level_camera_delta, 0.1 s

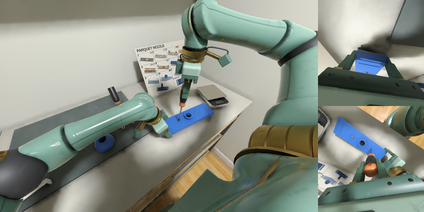R 99 240 321, 0 100 0, -25 0 -97, 31. L 27 423 284, 38 90 20, -47 0 88, 79. Base. Head -37 44. Camera 449, 0 70 72, 100 0 0

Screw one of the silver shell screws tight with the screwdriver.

R500502499500557499491 L500501500500500500490 B500500500
